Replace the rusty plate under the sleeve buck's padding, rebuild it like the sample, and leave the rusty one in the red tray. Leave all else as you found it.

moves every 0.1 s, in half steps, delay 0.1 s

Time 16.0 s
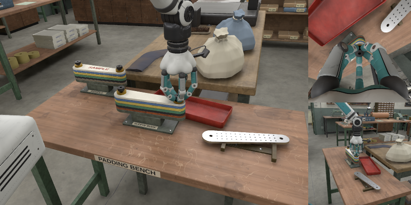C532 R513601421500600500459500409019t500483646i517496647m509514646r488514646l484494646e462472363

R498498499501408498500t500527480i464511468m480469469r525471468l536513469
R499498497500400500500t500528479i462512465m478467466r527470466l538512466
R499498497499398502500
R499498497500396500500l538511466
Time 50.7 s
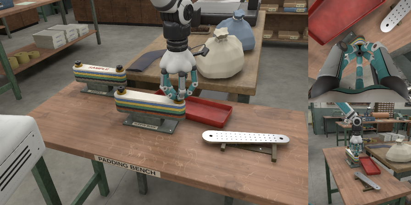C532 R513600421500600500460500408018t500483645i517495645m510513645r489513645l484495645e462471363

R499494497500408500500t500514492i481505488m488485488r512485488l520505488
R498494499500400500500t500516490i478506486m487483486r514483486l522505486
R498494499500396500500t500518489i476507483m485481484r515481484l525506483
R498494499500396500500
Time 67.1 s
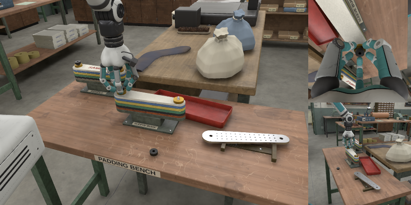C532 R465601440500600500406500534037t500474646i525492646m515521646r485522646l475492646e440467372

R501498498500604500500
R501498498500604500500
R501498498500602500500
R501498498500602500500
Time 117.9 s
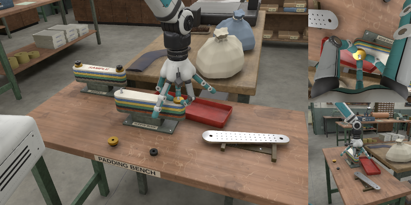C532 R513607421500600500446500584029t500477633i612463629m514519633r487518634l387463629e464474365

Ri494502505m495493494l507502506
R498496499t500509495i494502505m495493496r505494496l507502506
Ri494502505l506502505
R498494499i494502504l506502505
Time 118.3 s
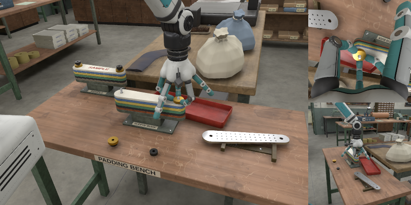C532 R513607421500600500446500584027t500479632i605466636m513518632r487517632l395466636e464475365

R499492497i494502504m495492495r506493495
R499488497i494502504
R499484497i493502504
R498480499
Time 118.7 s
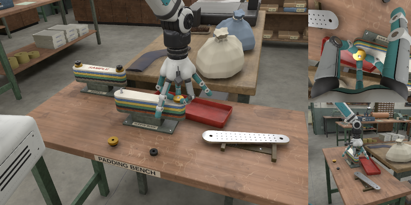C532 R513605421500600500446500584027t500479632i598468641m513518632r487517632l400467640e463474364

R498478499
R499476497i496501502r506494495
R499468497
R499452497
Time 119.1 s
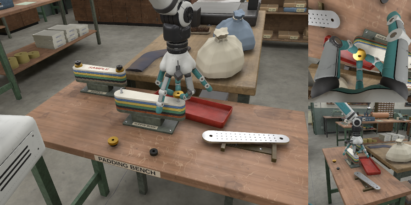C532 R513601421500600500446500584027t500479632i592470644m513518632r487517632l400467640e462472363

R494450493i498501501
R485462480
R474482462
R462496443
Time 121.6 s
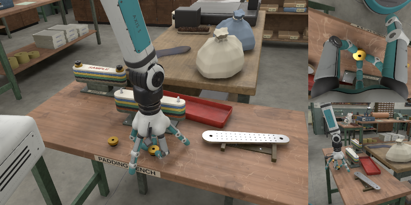C532 R492631391500600500445500583030t500478633i590471645m514519633r487518633l400467640e465474363

R501496498m501501500
R500488500t500497499m502502499r498502499
R498478499t500495499m503503499r498503499
R499462497t500496500i506498497m502502500r498503500l496499497
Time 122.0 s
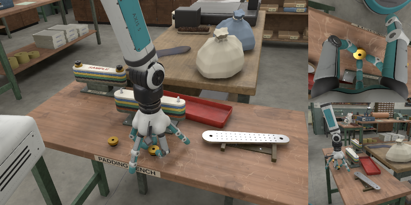C532 R492629391500600500445500583033t500476632i590471645m515520632r486519632l400467640e465473362

R499450497i513496492l493498495
R499456497i516495490l490497492
R498470499500502500500i515495489l491497493
R498484499i511496491l494498494
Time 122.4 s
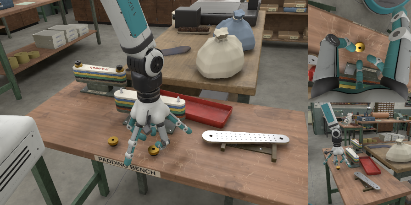C532 R492621390500600500445500584039t500472633i603466637m517522633r484522632l393465634e461467358

Ri507498494
Rl496499496
Ri502499498l498499498
Rl496499497
Rt500493506i497501502m504506506r496506506l501500500
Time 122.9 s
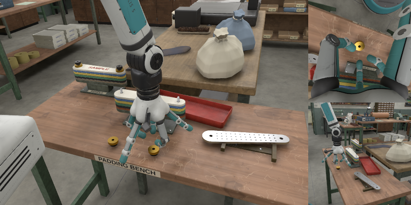C532 R492620391500600500446500584039t500472633i612464630m517522633r484522632l391465633e460466358

Rt500475514i489504509m515522515r484522515l509503506
Rt500458515i480507514m526537516r473537516l519506512
Rt500449508i478507514m531543508r469543508l521507513
Rt500461501i483506510m523532500r477532500
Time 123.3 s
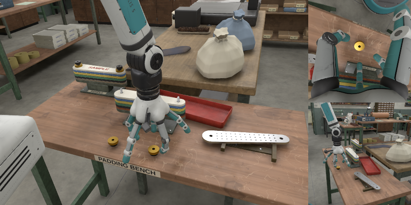C532 R492620391500600500446500584103t500441648i599468640m535548649r465548649l402468640e460466358

Rt500478497
hold
hold
R500494500500502500500t500505500i498501500m500499499r500500499l502501500
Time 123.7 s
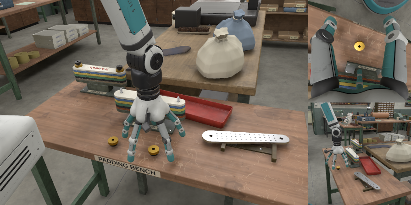C532 R492620391500600500446500584158t500410647i586472647m552572647r448572647l414472647e460466358

R499486502500508500500t500510500i495501500m497496500r503496500l506502500
R499474506500514500500t500512500i492502500m495494500r505494500l508503500
R498462510500522500500t500510500i490503500m494492500r506492500l510503500
R497450516502530501500t500507499i490503499m494492499r506492499l510503499
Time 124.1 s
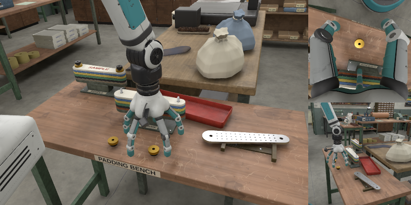C532 R492616392500600500452500588147t500421647i579474647m549567647r451567647l421474647e459464357

R498438519502538501500t500505499i491503499m494492499r506491499l510503499
R499430522500542500500t500504500i491503500m494492500r506491500l510503500
R500428524500544500500t500504500i490503500m494492500r506491500l510503500
R504436530500542500500t500505500i489504500m494491500r507491500l510503500
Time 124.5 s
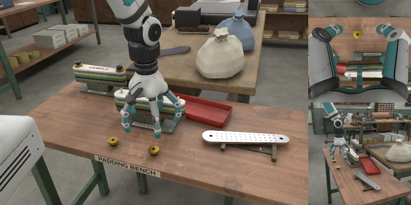C532 R491602396500600500479500598125t500428646i568478647m541557647r459556646l433478647e453458352

R510446535500540500500t500507500i489504500m494491500r507491500l511504500
R520462544500534500500t500508500i490503500m493491500r507491500l511504500
R529474553500528500500t500508500i489503500m493490500r507490500l511504500
R535490558500524500500t500508500i489503500m493490500r507490500l511504500
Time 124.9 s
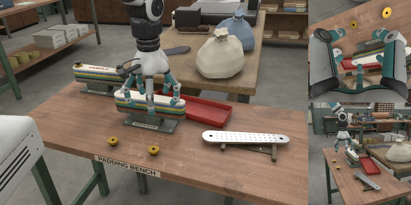C532 R495592405501600500507500600102t500437646i555482647m534547647r467546647l446483647e449456350

R540498562502520501500t500508500i489504500m493490500r507490500l511504500
R542502563502518501500t500509500i489504500m493491500r507490500l512504500
R543502561500520500500t500510500i489504500m494491500r503496500l510503500
R543500561501520498500t500510500i495502500m497496500r503496500l505501500
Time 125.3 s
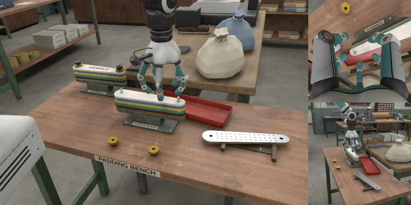C532 R502592417500600500521500598080t500445646i544486647m527537647r474536647l457486647e454462358

R542500563501518498500t500511500i496501500m498497500r502497500l503501500
R542500563502518501500t500505500r501499500
R542502563502520501500t500505499i489503497m494491497r506492498l510503497
R543502561501520498500t500501500i499500500m499499500r501499500l501500500
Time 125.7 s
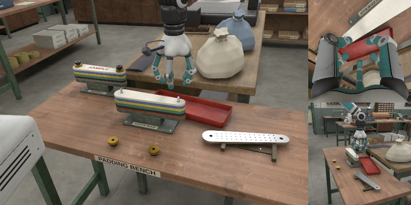C532 R513592433500600500537500593064t500458646i537488647m523531647r477532647l463488647e459472366

R539504559501518498500t500504500
R533512552503516499500t500506499i495502498m497496498r504495498l505502498
R527524541503512499500t500513496i482506493m489485493r511485493l517506493
R518538528500508500500t500500501i502500501m501502501r499502501l498499501
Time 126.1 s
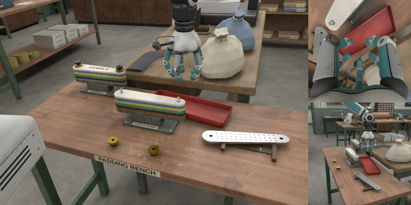C532 R521595446500600500549500587053t500463646i532490645m520527645r480527645l468490645e464484373

R510552518500506500500t500497502
R505560509i512496504
R502562501
R499554497
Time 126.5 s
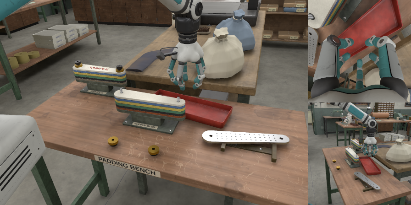C532 R523607449500600500552500585058t500462647i535489647m521530647r479530647l465489647e468496377

R499542497m501501500l499500500
R499526497
R497516497
hold
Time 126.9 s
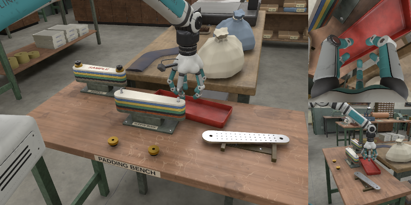C532 R523615449500600500552500585060t500462647i536488647m522531647r478531647l464488647e469501379

R498500499
hold
hold
R500510496
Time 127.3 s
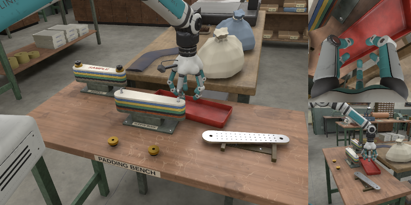C532 R523616449500600500552500585060t500462647i536488647m522531647r478531647l464488647e469502379

R501522494
R501536494
R502544496
R500544500
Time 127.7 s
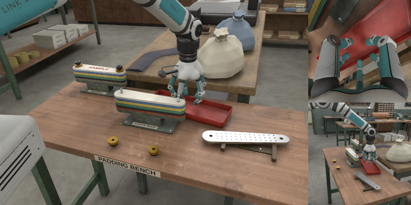C532 R524622448500600500552500585060t500462647i536488647m522531647r478531647l464488647e470505380

R503534503
R505518509
R509504515
R510502518
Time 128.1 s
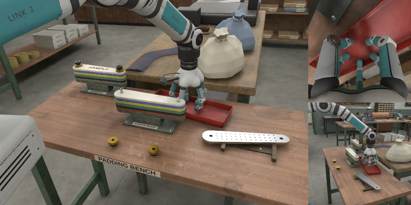C532 R525628450500600500552500585059t500462647i536488647m522530647r478530647l464488647e471511381

R510502518r499501500
R510502518
R509502515m500501500
R505500509
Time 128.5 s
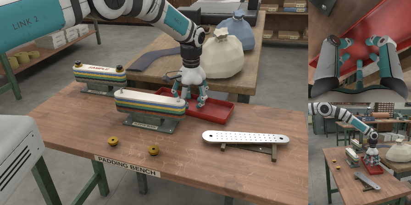C532 R527628454500600501552499585059t500462647i536488647m522530647r478530647l464488647e471518382

R501496503
R498482499
R497468497
R497462497
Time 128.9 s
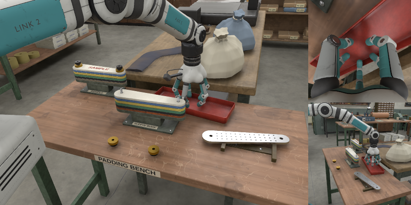C532 R528626455500600500552500585060t500462647i536488647m522531647r478531647l464488647e471520382

R497468497
R499482497
hold
R499498497
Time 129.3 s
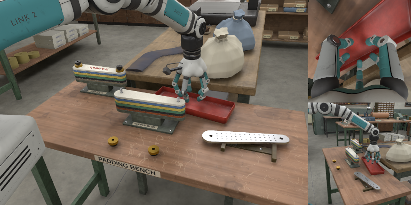C532 R528621455500600500552500585060t500462647i536488647m522531647r477531647l464488647e471515382

hold
R498496499t500499500i501500500m501501500l499500500
R498488499t500495500i505499500m503504500r498504500l495498500
R498476499t500492500i508497500m505506500r495506500l492497500
R499452497t500490500i510497500m506508500r494509500l490497500
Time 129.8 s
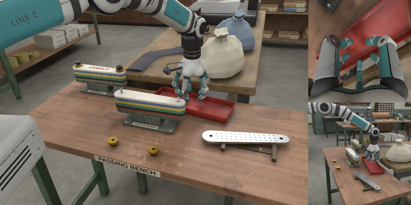C532 R528621455500600500552500585061t500462647i536488647m523531647r477531647l464488647e471515382

R497432497t500489500i511496500m507509500r493509500l489497500
R494420495t500489500i511496500m507510500r493510500l489497500
R485418489t500488500i511496500m507510500r493510500l488496500
R469434477500498500500t500489500i511496500m507509500r493509500l489496500
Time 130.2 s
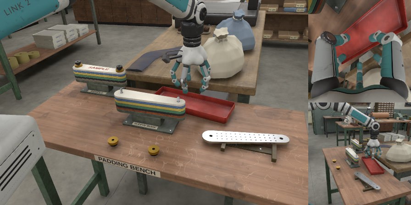C532 R527608455500600500552500585088t500448647i549484647m530542647r470542647l451484647e470505380

R452456465500496500500
R434478452500494500500
R423492443500494500500
R415498440500494500500
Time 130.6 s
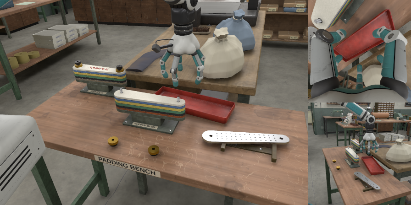C532 R518598448501600501550499587109t500437647i559480647m537550647r463550647l441481647e464487375

R414500439497494501500
R414502437497494501500
R418502439499492502500
R427500447
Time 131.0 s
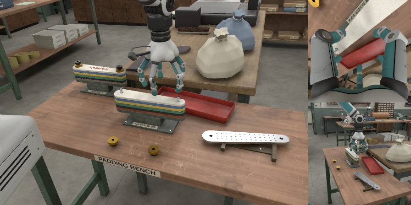C532 R500598435501600500546499589109t500437647i560480647m537550647r463550647l440481647e455472369

R439500455499496502500
R457500469
R475498482500498500500
R489498491
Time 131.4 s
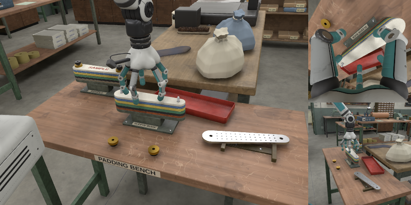C532 R486598426500600500542500591109t500437647i560480647m537550647r463550647l440481647e449464364

hold
hold
hold
hold
Rt500508500i489504500m505508500r494508500l511504500
